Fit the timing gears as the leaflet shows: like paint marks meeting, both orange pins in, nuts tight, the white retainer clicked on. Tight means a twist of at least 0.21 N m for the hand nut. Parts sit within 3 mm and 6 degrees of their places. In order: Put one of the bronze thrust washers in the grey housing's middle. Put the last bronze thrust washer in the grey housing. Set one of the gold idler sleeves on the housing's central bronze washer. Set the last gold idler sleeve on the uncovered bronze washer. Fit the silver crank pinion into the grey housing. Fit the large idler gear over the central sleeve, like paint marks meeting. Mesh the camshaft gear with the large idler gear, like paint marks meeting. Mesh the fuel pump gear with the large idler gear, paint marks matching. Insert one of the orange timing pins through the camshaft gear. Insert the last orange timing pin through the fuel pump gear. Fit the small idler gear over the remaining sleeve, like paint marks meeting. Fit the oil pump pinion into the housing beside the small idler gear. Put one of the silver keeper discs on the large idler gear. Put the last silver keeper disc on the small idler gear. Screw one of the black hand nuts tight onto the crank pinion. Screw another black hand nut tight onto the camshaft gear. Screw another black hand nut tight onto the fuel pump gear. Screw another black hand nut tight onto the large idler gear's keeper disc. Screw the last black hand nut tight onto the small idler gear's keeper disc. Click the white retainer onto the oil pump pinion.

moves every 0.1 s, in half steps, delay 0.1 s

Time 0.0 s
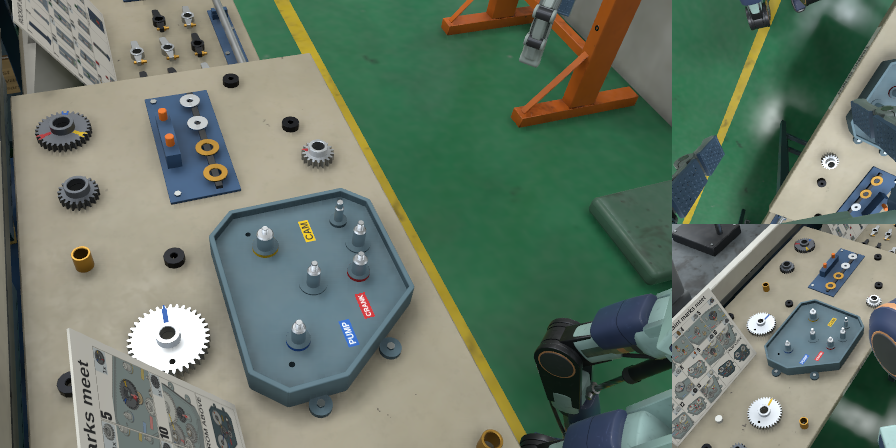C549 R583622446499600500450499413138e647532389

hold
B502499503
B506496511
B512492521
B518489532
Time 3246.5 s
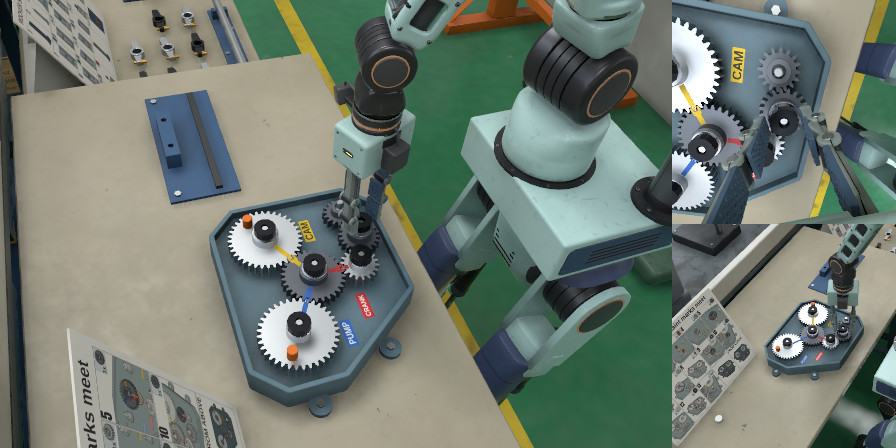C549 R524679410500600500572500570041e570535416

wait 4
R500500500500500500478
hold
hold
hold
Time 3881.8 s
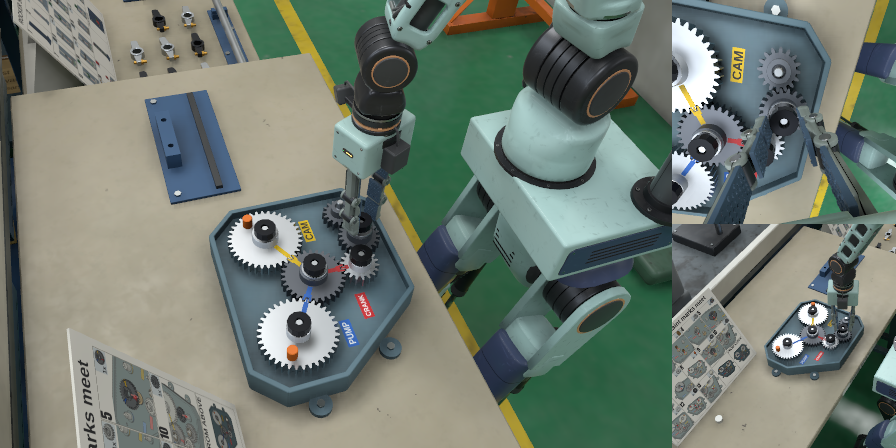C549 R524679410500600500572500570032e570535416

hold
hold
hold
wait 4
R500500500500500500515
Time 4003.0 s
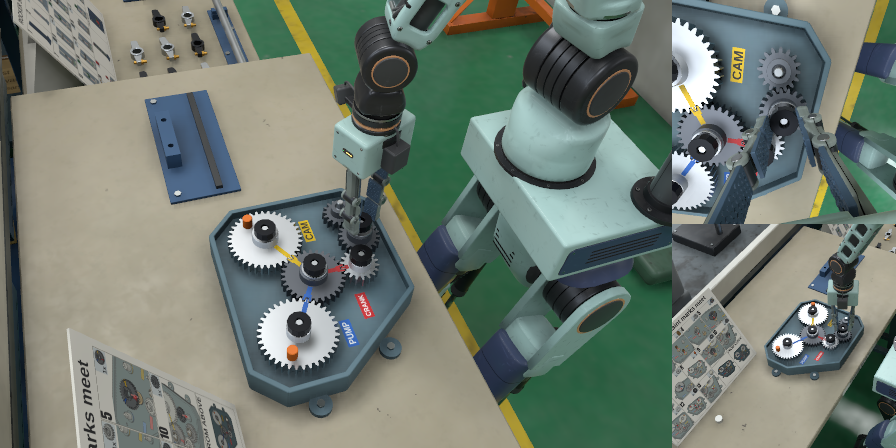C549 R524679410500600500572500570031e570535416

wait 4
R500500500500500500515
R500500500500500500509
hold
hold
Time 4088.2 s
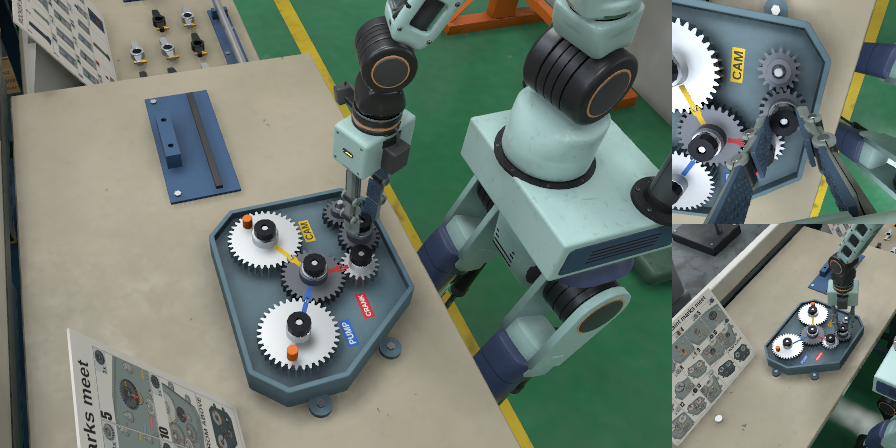C549 R524679410500600500572500570031e570535416

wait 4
R500500500500500500515
R500500500500500500509
hold
hold
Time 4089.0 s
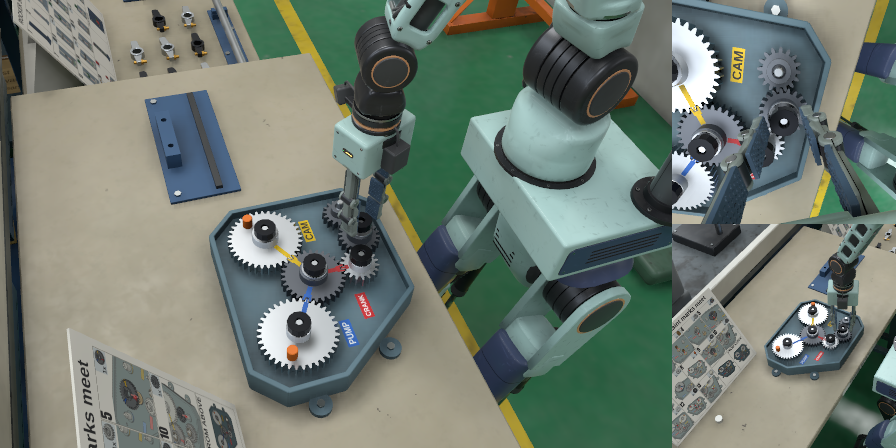C549 R524679410500600500572500570040e570535416

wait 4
R500500500500500500478
hold
hold
hold
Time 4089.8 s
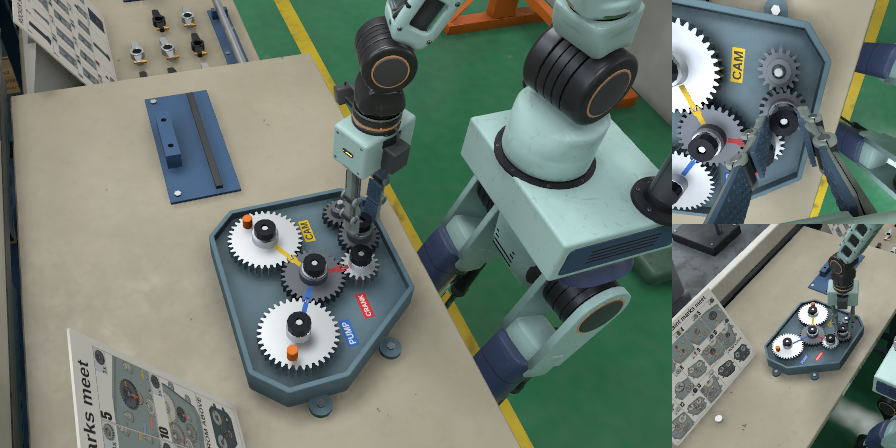C549 R524679410500600500572500570032e570535416

hold
hold
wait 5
R500500500500500500514
R500500500500500500509
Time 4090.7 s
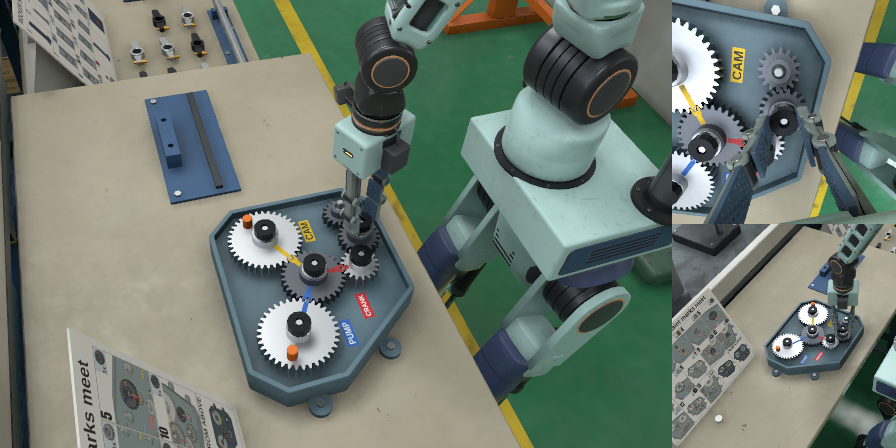C549 R524679410500600500572500570031e570535416

hold
hold
hold
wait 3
R500500500500500500478
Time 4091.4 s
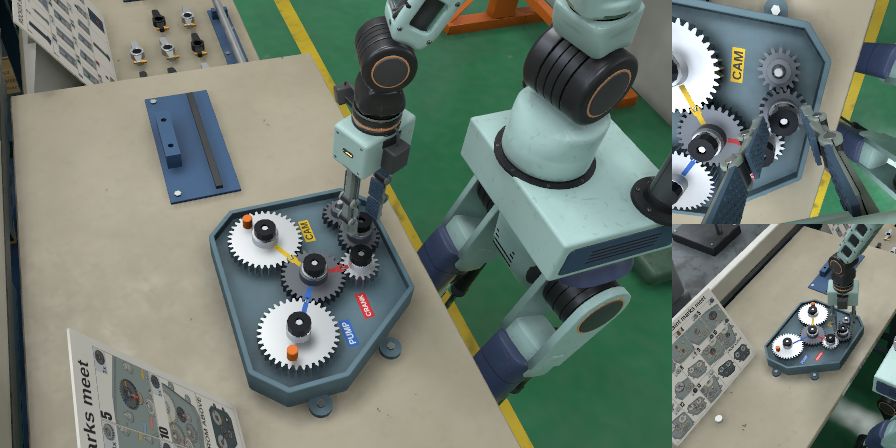C549 R524679410500600500572500570040e570535416

hold
hold
hold
hold
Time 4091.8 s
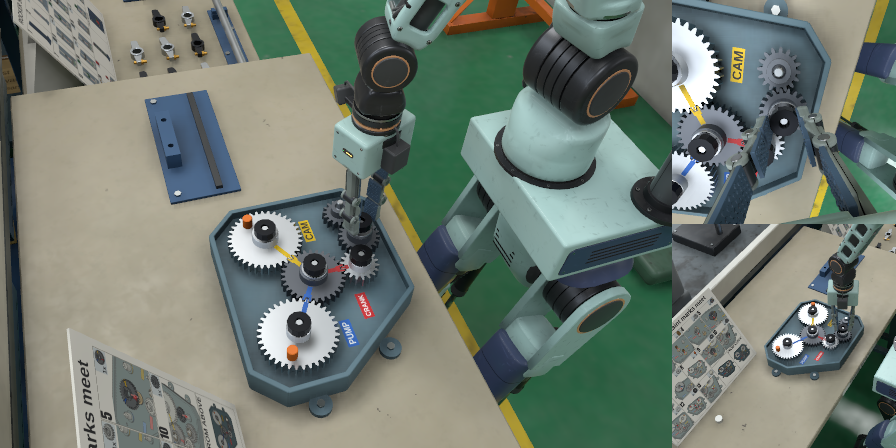C549 R524679410500600500572500570032e570535416

hold
hold
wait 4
R500500500500500500515
R500500500500500500509
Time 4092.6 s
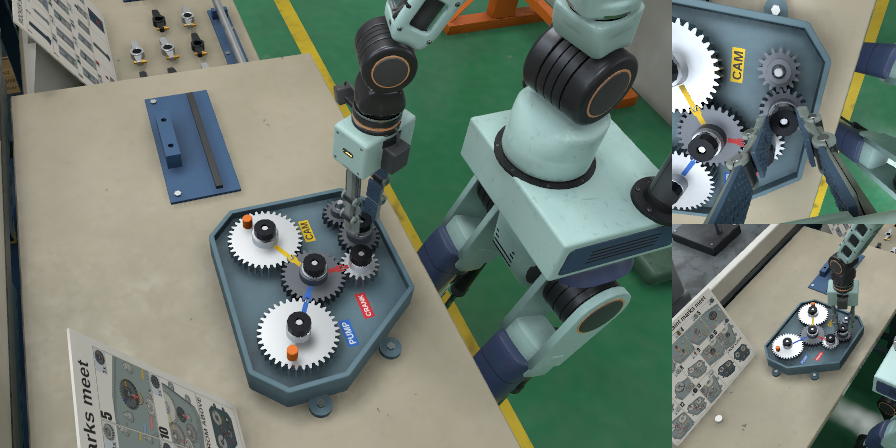C549 R524679410500600500572500570032e570535416

hold
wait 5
R500500500500500500478
hold
hold
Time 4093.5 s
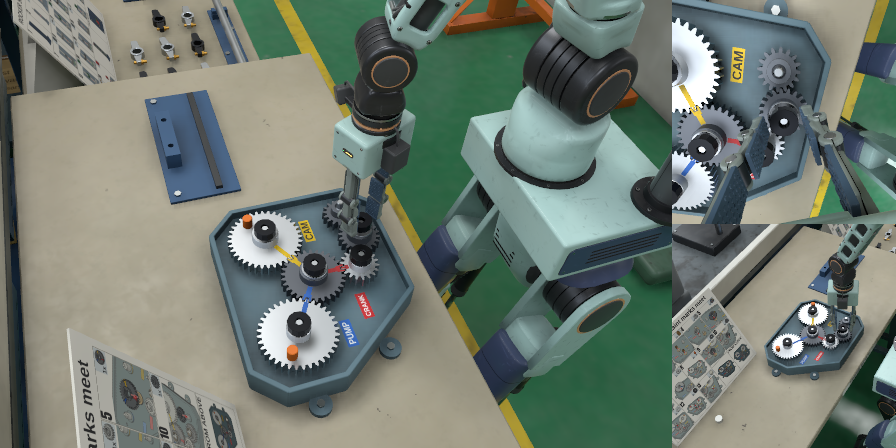C549 R524679410500600500572500570040e570535416

hold
hold
hold
hold
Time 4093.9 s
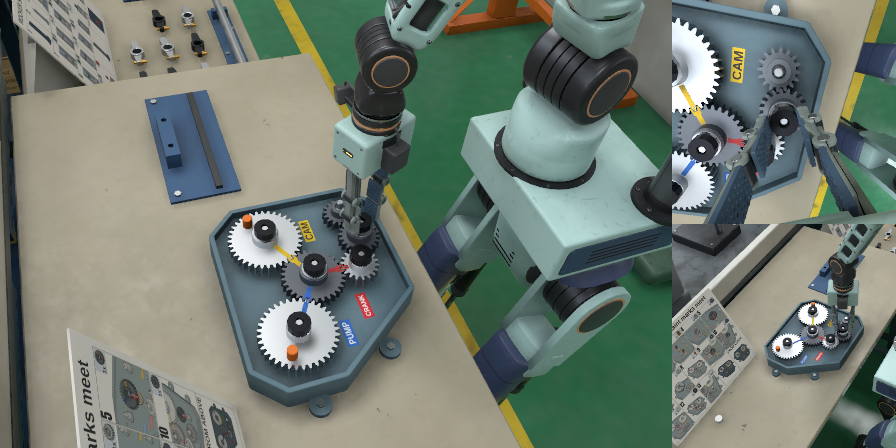C549 R524679410500600500572500570032e570535416

hold
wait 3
R500500500500500500514
R500500500500500500509
hold
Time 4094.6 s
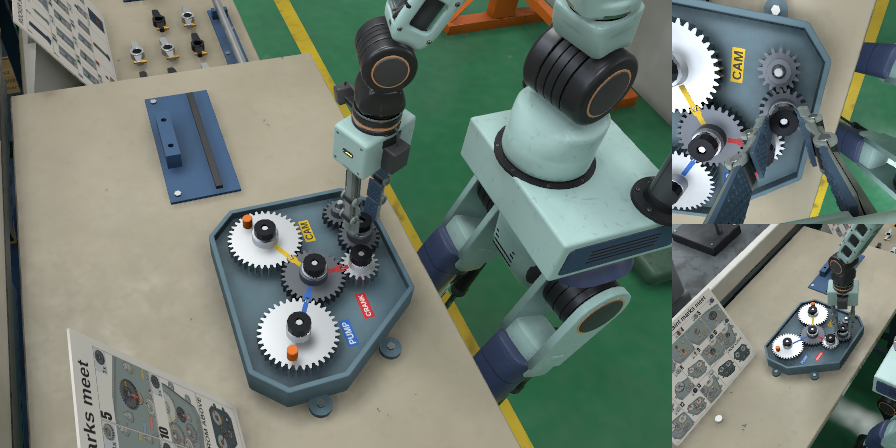C549 R524679410500600500572500570037e570535416

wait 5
R500500500500500500478
hold
hold
hold
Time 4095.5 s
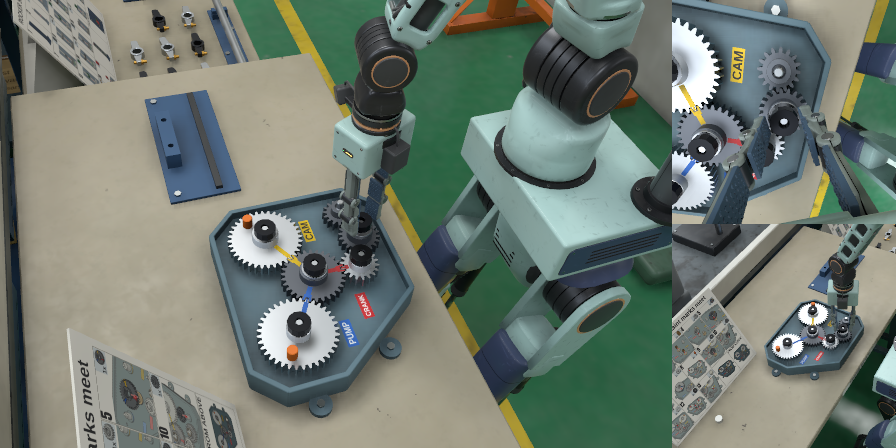C549 R524679410500600500572500570033e570535416

hold
hold
hold
hold
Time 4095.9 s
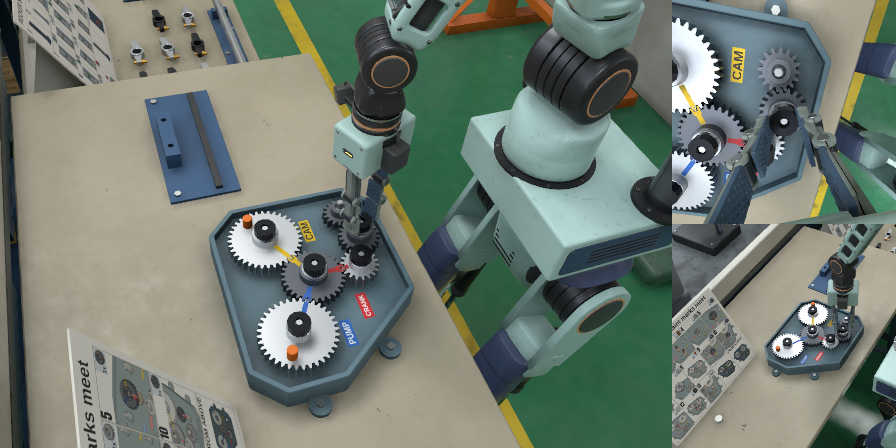C549 R524679410500600500572500570031e570535416

hold
hold
hold
R500500500500500500514
R500500500500500500509
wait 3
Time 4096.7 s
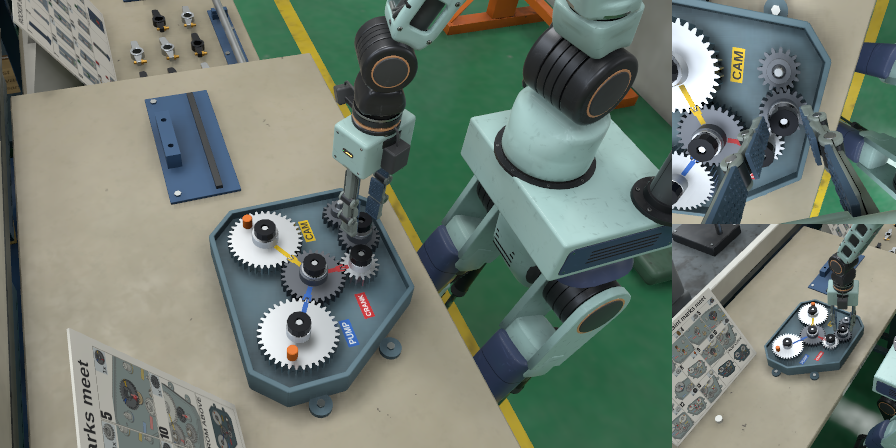C549 R524679410500600500572500570040e570535416

hold
hold
hold
R500500500500500500478
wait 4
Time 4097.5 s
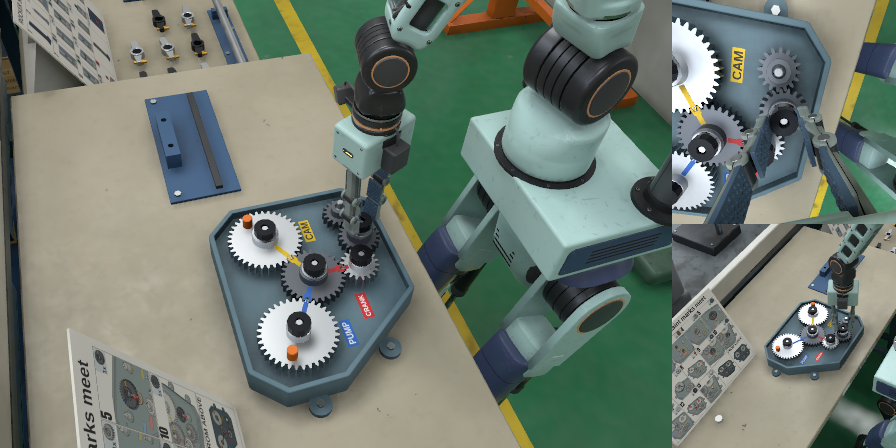C549 R524679410500600500572500570032e570535416

hold
hold
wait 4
R500500500500500500514
R500500500500500500509
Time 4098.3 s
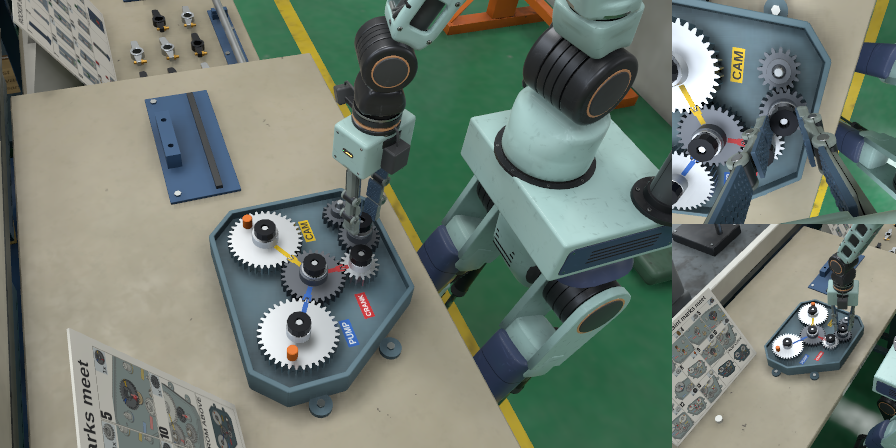C549 R524679410500600500572500570031e570535416

hold
hold
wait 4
R500500500500500500478
hold
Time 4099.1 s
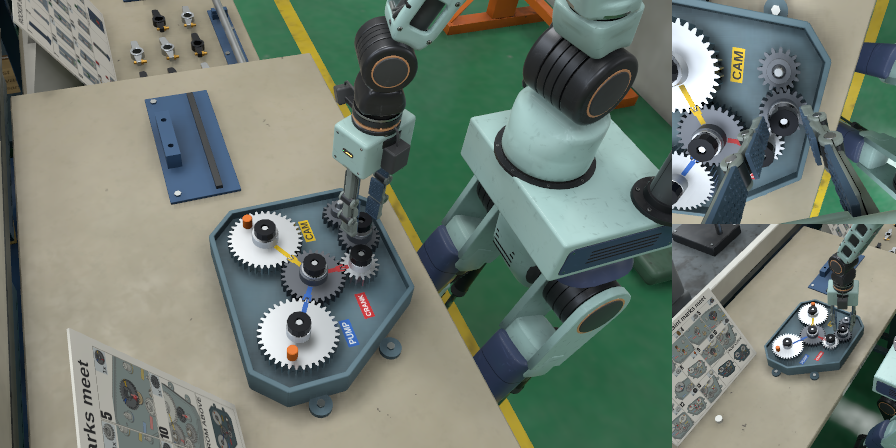C549 R524679410500600500572500570040e570535416

hold
hold
hold
hold
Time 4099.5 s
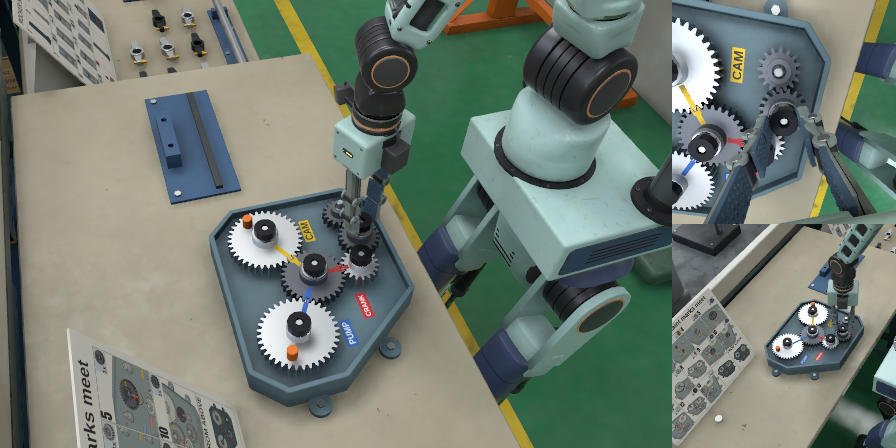C549 R524679410500600500572500570032e570535416

hold
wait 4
R500500500500500500515
R500500500500500500509
hold
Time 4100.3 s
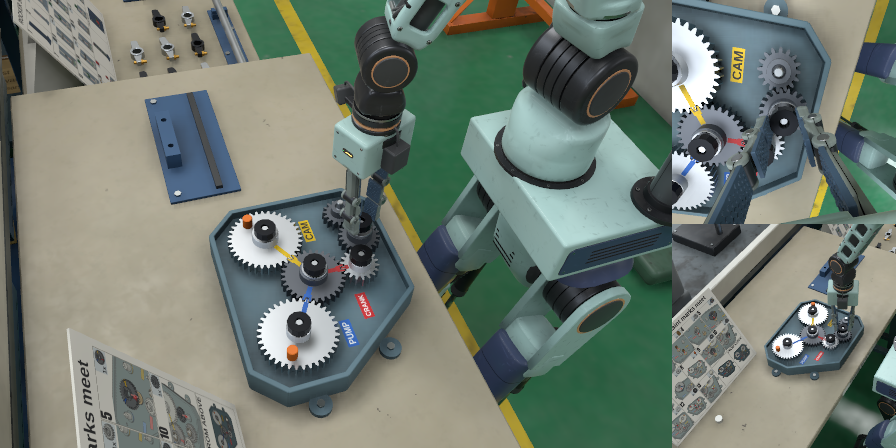C549 R524679410500600500572500570032e570535416

hold
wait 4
R500500500500500500478
hold
hold
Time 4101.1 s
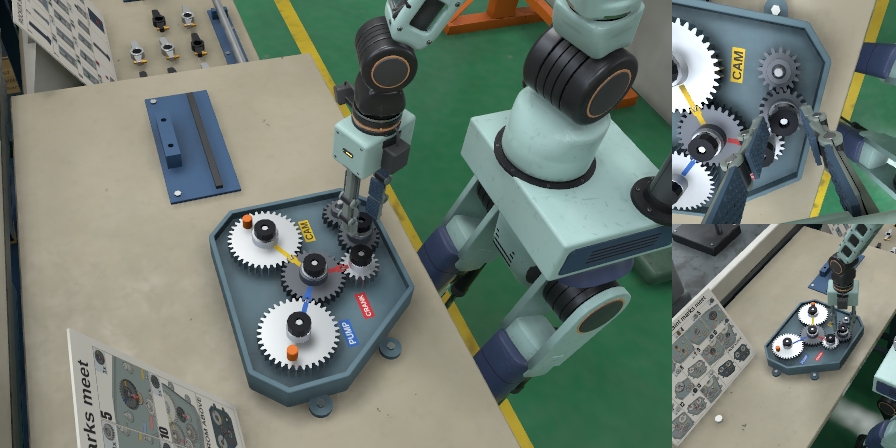C549 R524679410500600500572500570038e570535416

hold
hold
hold
hold
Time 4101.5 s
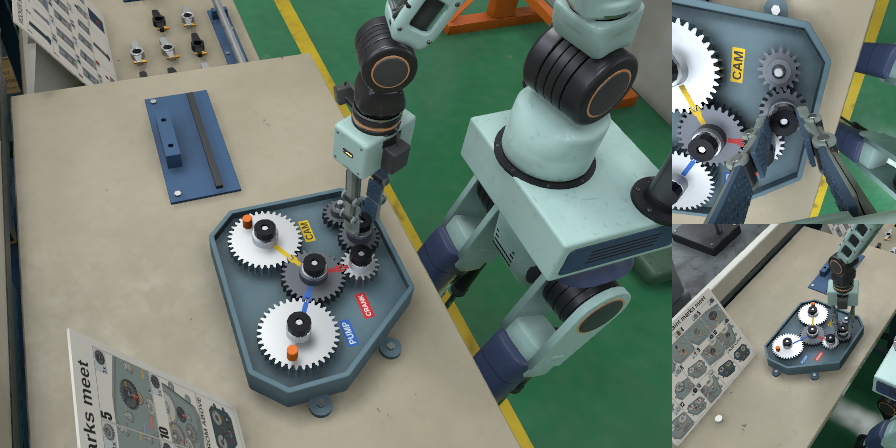C549 R524679410500600500572500570031e570535416

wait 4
R500500500500500500514
R500500500500500500509
hold
hold
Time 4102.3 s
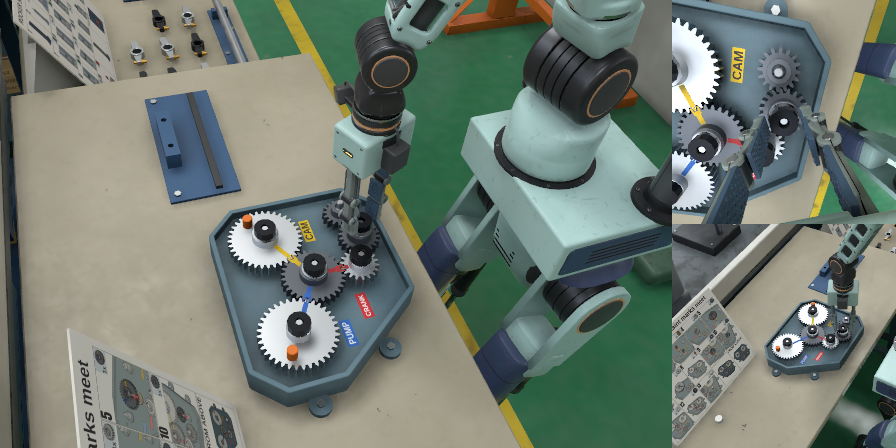C549 R524679410500600500572500570041e570535416

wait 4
R500500500500500500478
hold
hold
hold
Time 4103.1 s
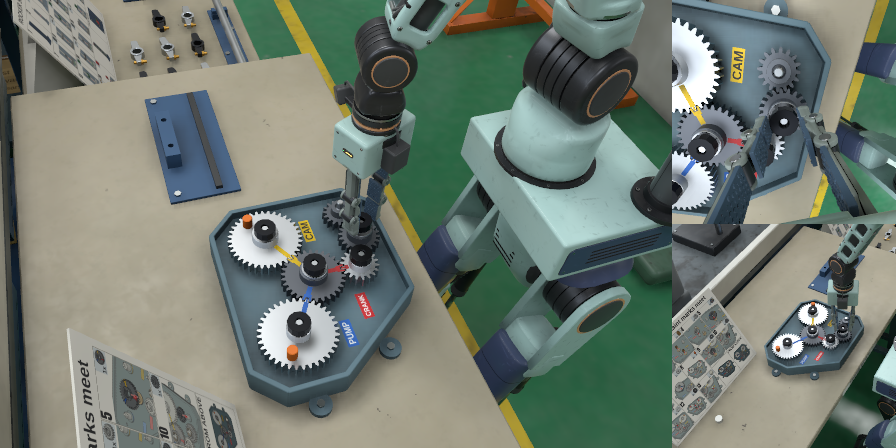C549 R524679410500600500572500570032e570535416

hold
hold
hold
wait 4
R500500500500500500515
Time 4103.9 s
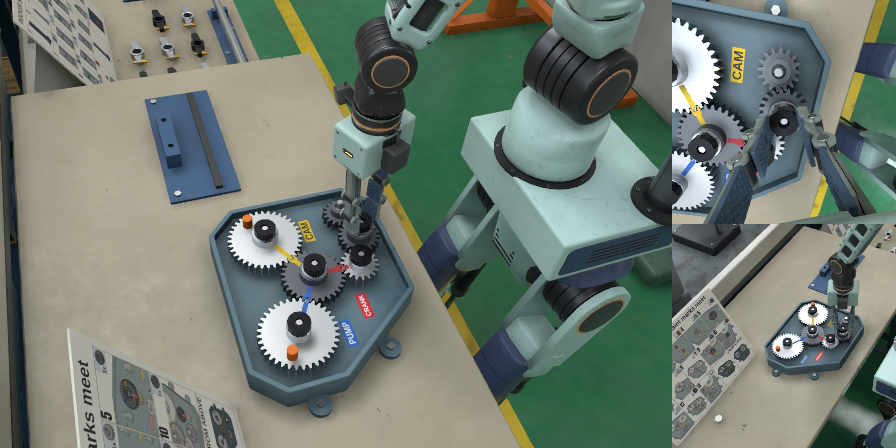C549 R524679410500600500572500570031e570535416

R500500500500500500509
hold
hold
hold
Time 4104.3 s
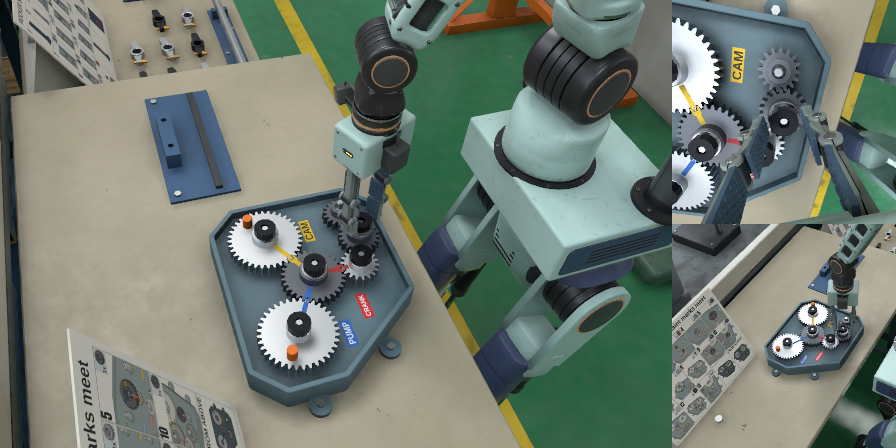C549 R524679410500600500572500570040e570535416

hold
hold
hold
R500500500500500500478
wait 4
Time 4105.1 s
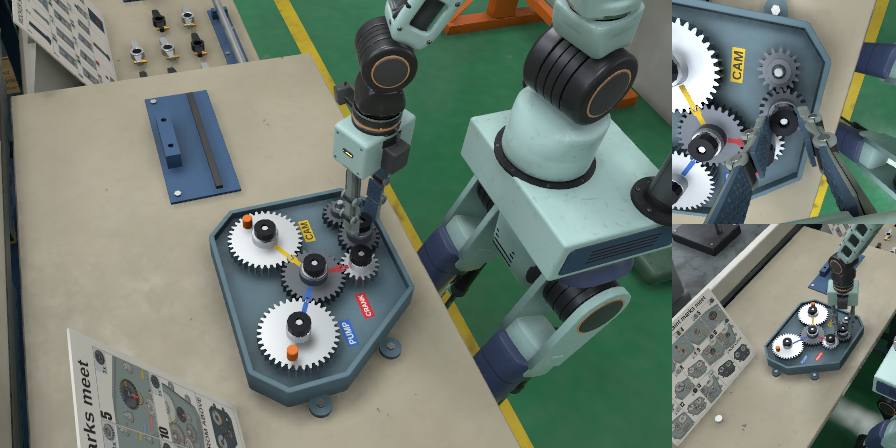C549 R524679410500600500572500570032e570535416

hold
hold
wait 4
R500500500500500500514
R500500500500500500509
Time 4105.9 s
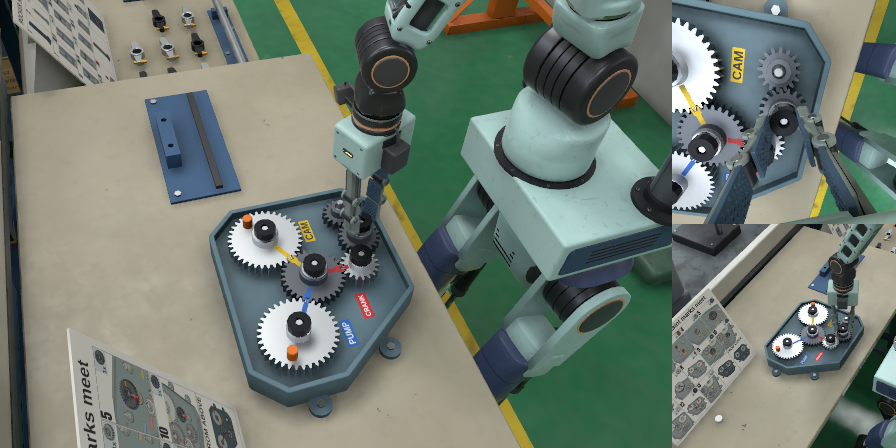C549 R524679410500600500572500570031e570535416

hold
hold
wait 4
R500500500500500500478
hold
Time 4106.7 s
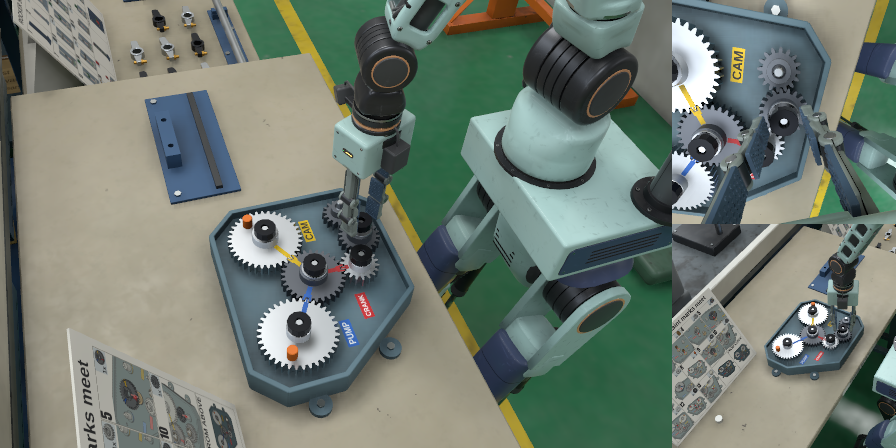C549 R524679410500600500572500570040e570535416

hold
hold
hold
hold
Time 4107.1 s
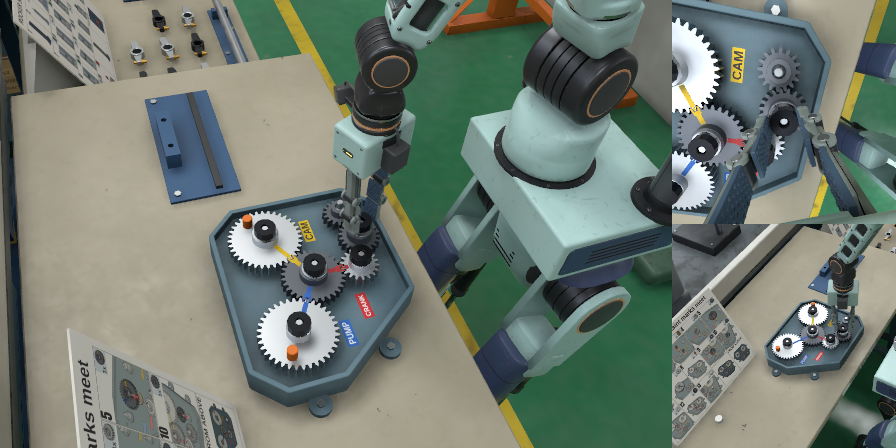C549 R524679410500600500572500570032e570535416

hold
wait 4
R500500500500500500515
R500500500500500500509
hold
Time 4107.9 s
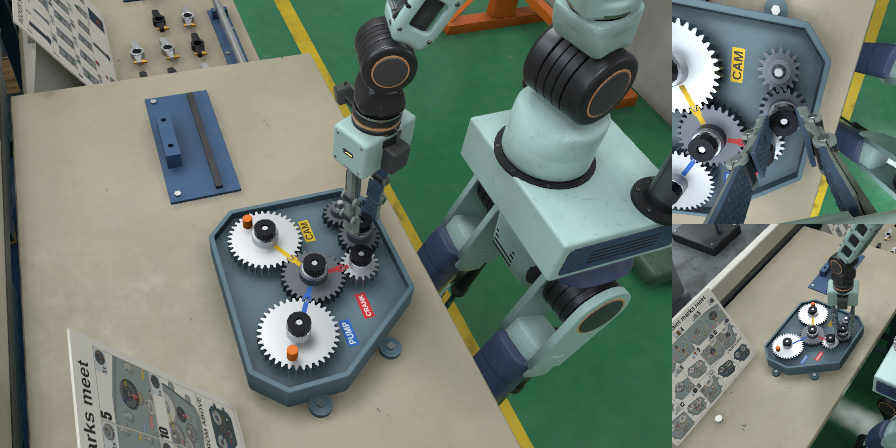C549 R524679410500600500572500570035e570535416

hold
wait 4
R500500500500500500478
hold
hold
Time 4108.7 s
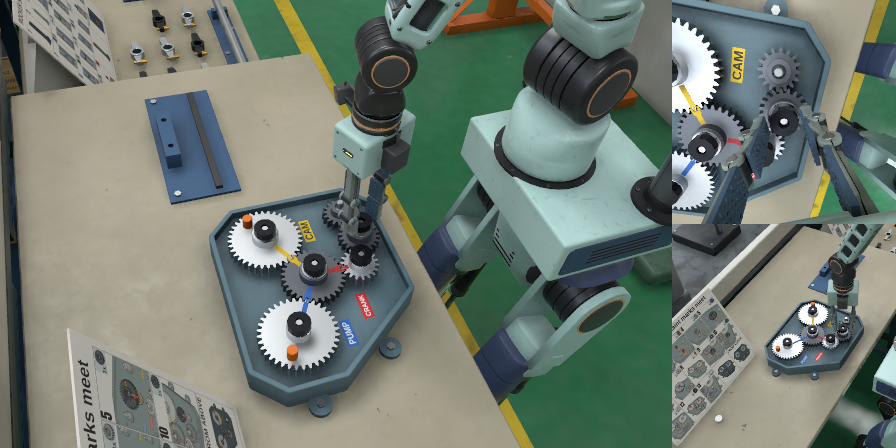C549 R524679410500600500572500570035e570535416

hold
hold
hold
hold
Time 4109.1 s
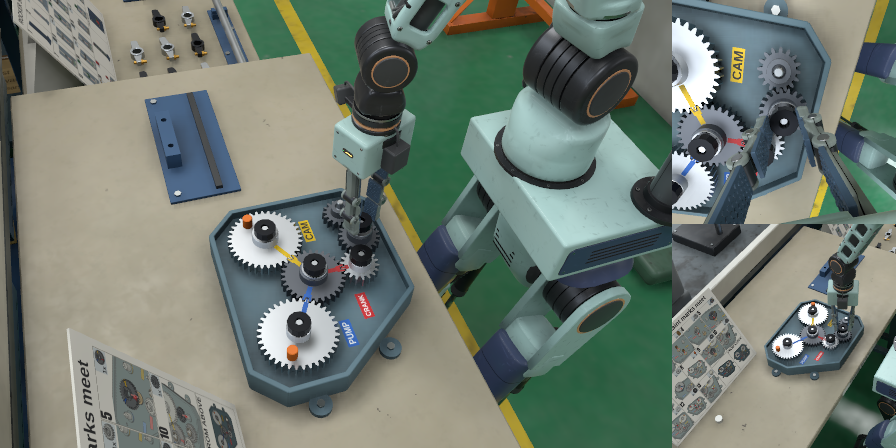C549 R524679410500600500572500570031e570535416

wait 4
R500500500500500500514
R500500500500500500509
hold
hold
hold
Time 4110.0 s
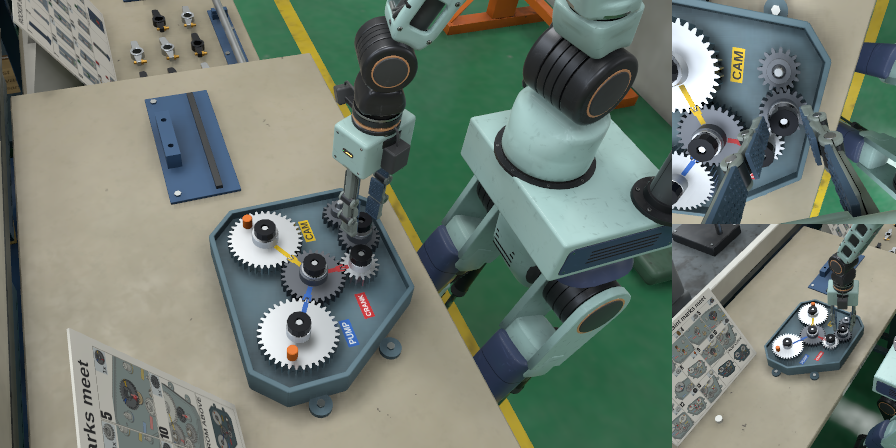C549 R524679410500600500572500570040e570535416

hold
hold
hold
R500500500500500500478
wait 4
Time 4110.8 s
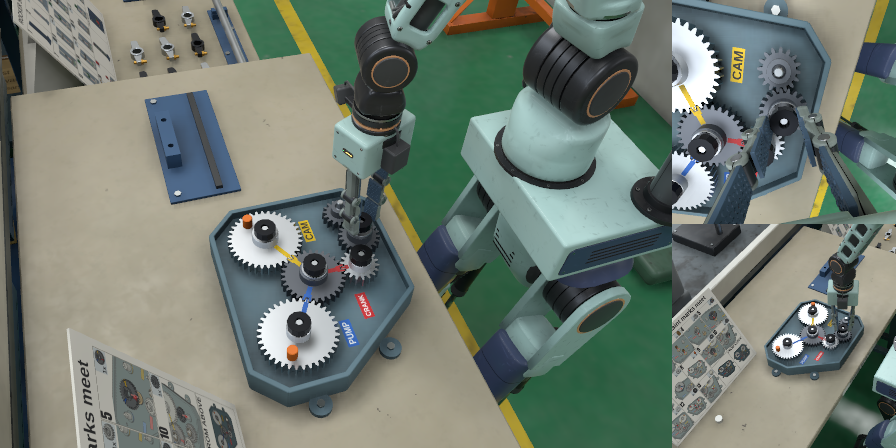C549 R524679410500600500572500570032e570535416

hold
hold
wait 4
R500500500500500500514
R500500500500500500509
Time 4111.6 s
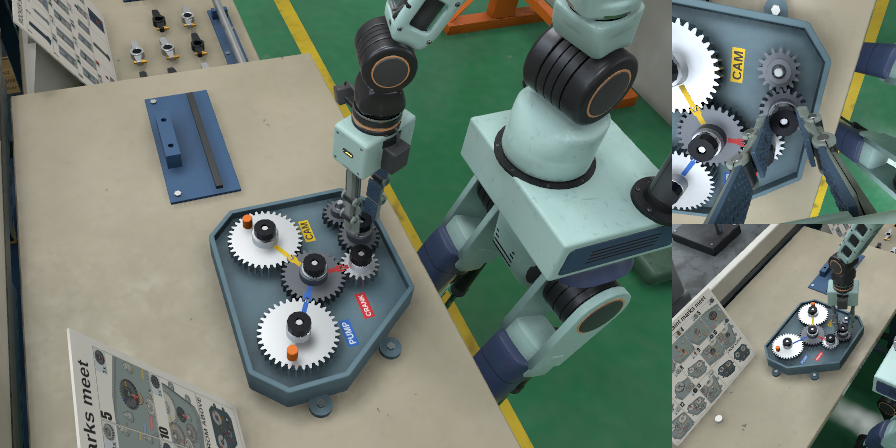C549 R524679410500600500572500570031e570535416

hold
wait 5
R500500500500500500478
hold
hold
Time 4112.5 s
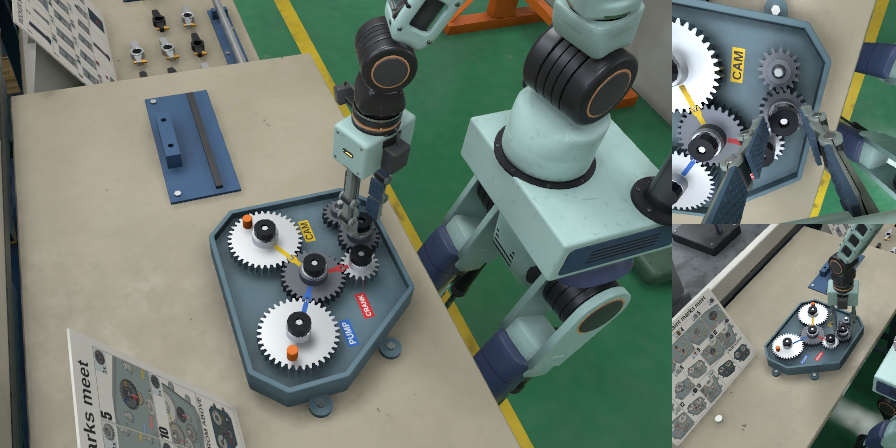C549 R524679410500600500572500570040e570535416

hold
hold
hold
hold
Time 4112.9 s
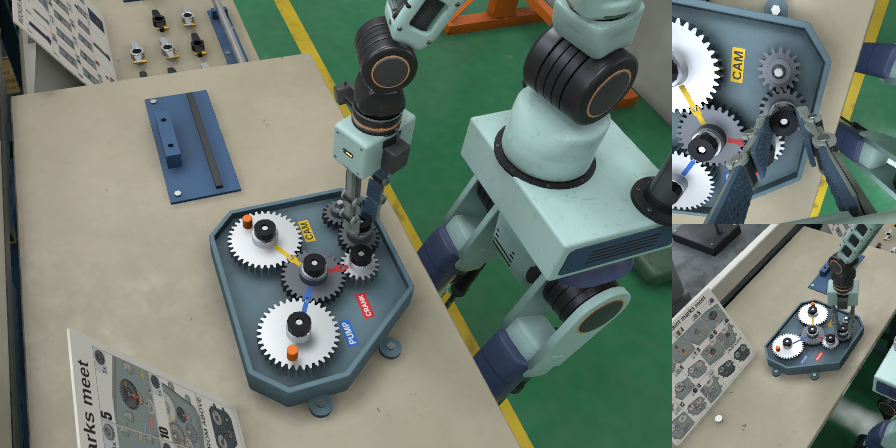C549 R524679410500600500572500570031e570535416

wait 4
R500500500500500500515
R500500500500500500509
hold
hold
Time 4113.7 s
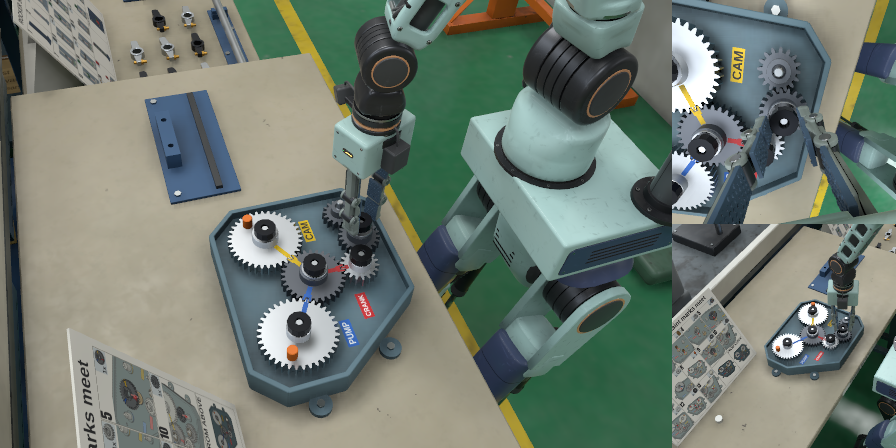C549 R524679410500600500572500570038e570535416

hold
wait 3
R500500500500500500478
hold
hold
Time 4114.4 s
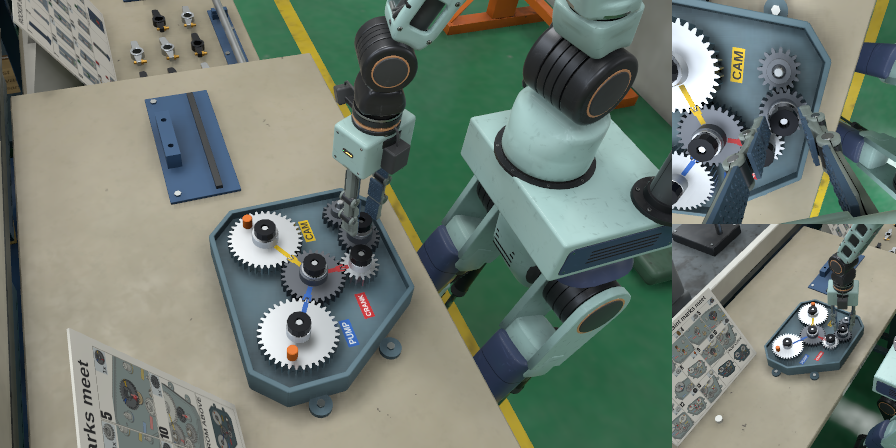C549 R524679410500600500572500570033e570535416

hold
hold
hold
hold
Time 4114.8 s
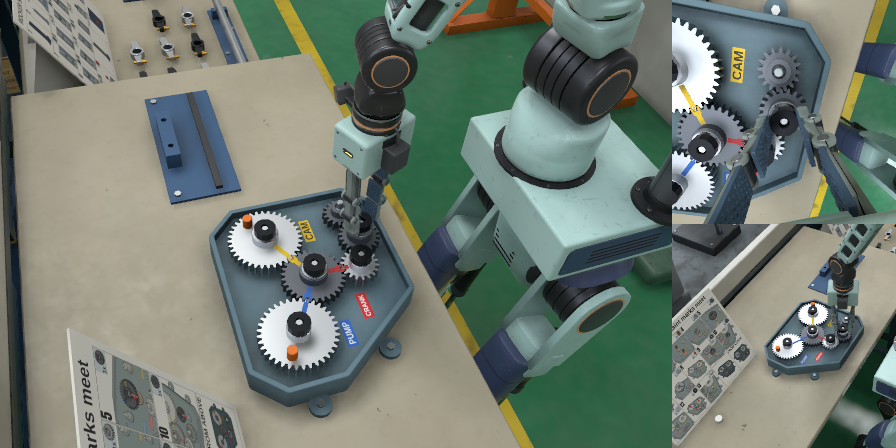C549 R524679410500600500572500570031e570535416

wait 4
R500500500500500500514
R500500500500500500509
hold
hold
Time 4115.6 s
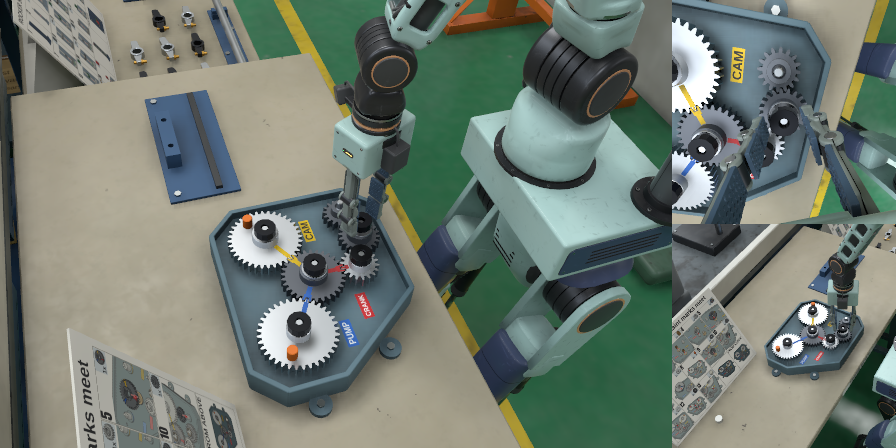C549 R524679410500600500572500570040e570535416

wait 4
R500500500500500500478
hold
hold
hold
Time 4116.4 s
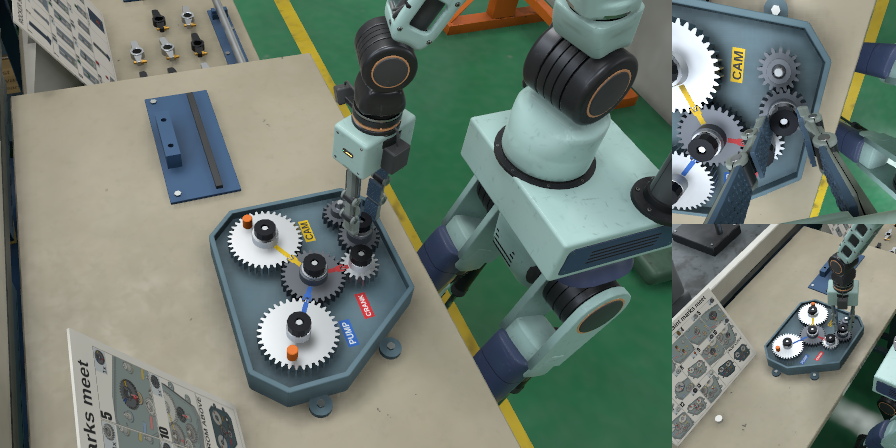C549 R524679410500600500572500570032e570535416

hold
hold
hold
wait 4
R500500500500500500515
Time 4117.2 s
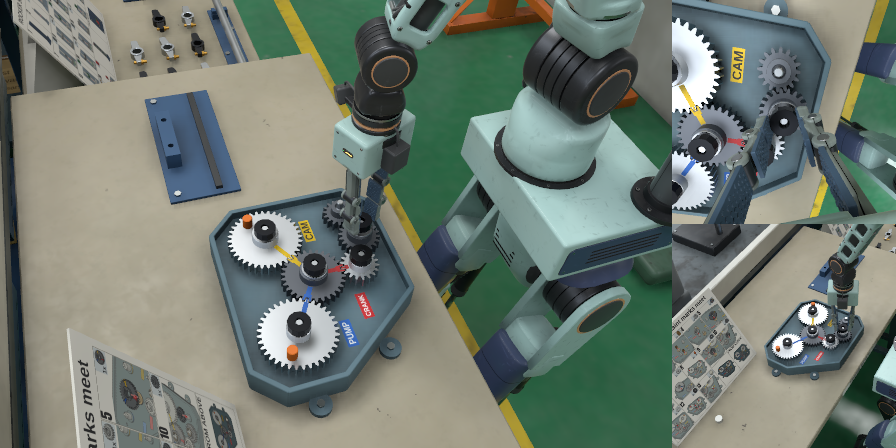C549 R524679410500600500572500570031e570535416

R500500500500500500509
hold
hold
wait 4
R500500500500500500478
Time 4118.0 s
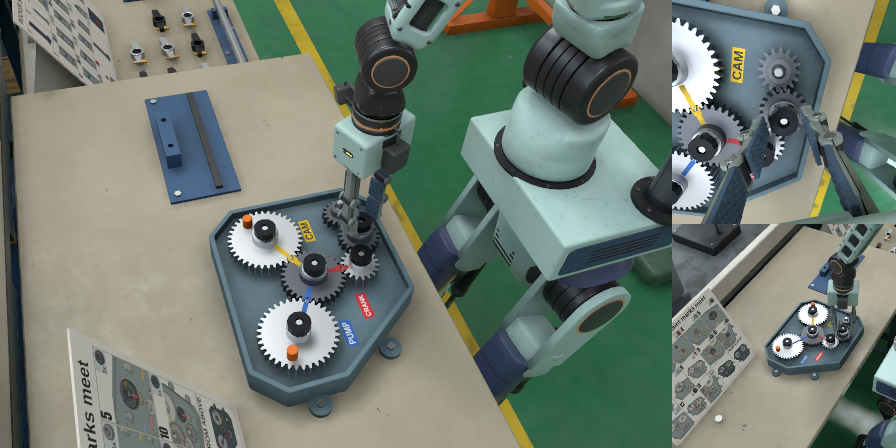C549 R524679410500600500572500570040e570535416

hold
hold
hold
hold
